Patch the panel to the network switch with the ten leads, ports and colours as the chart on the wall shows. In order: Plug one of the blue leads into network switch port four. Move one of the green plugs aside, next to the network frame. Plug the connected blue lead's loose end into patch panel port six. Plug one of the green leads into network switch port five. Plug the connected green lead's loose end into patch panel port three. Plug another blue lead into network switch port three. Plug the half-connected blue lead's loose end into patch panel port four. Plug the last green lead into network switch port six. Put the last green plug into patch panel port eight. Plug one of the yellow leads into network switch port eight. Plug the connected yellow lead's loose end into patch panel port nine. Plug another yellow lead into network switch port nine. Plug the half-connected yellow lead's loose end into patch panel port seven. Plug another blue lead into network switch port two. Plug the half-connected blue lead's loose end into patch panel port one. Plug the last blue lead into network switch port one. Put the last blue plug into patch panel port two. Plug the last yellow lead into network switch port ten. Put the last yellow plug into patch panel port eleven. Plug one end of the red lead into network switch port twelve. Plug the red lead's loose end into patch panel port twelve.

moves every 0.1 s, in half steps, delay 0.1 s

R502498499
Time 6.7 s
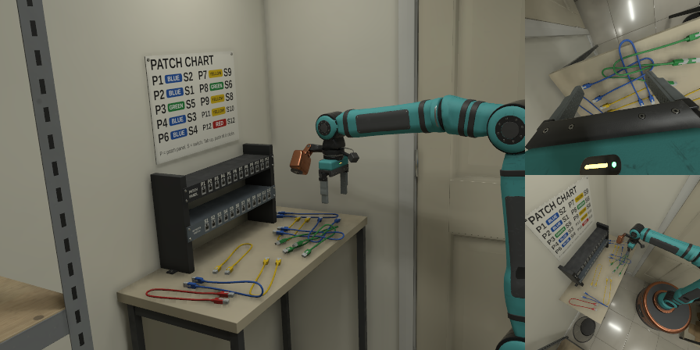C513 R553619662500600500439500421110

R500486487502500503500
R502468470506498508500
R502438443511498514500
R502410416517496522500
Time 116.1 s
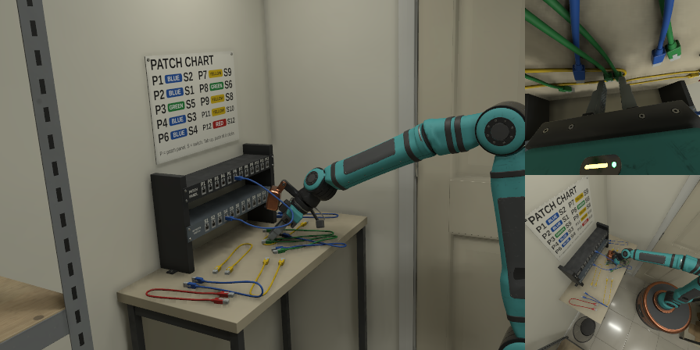C513 R499643650430571509488500401023

hold
hold
hold
R504498500500500498477
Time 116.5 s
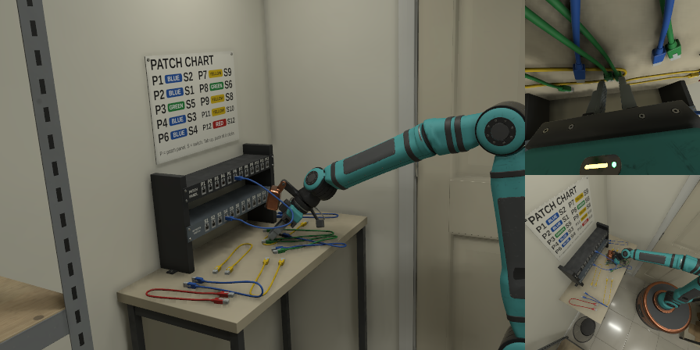C513 R499643650431571509488500401023

hold
hold
hold
hold
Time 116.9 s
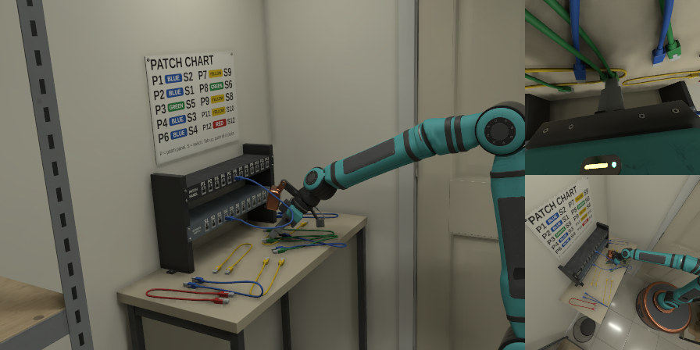C513 R500643650431572509488500401000

hold
R502498500500500500523
R502498500500502500500
R502496500
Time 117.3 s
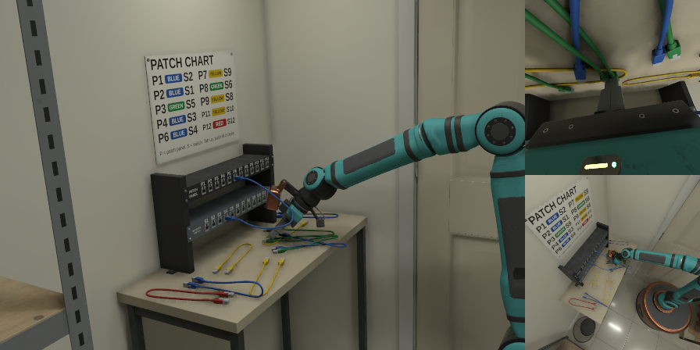C513 R500643650431572509487500401021

R508482499
R514466502
R519456504
R519456504
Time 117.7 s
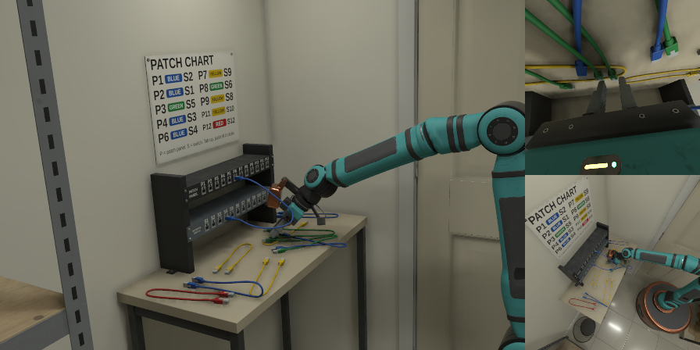C513 R501640650431572509487500401023

R512468502
hold
R504490499
hold
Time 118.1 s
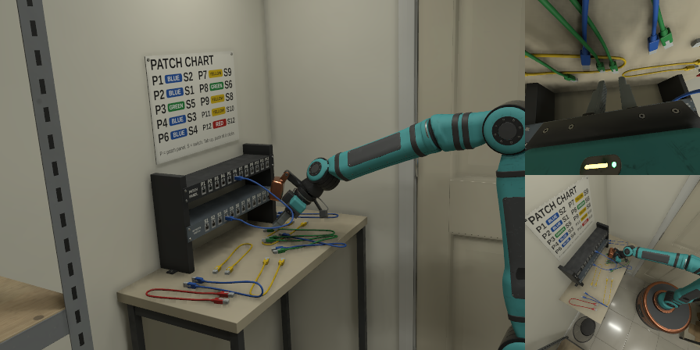C513 R503636651431572509487500401023

hold
hold
R499496494501498508500
R497498490502494518500
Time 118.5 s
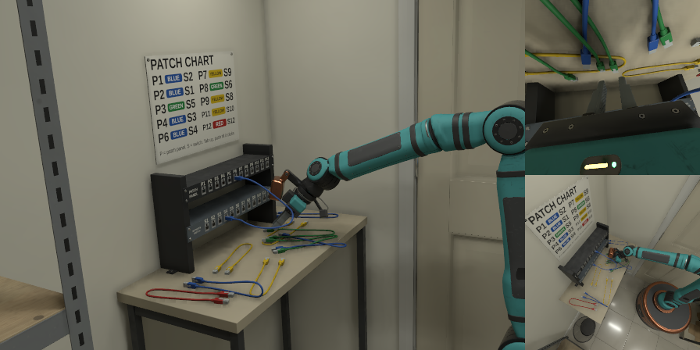C513 R503636650431572509487500401023

R490510487504492528500
R486524488504490532500
R483538494503494524500
R486540497
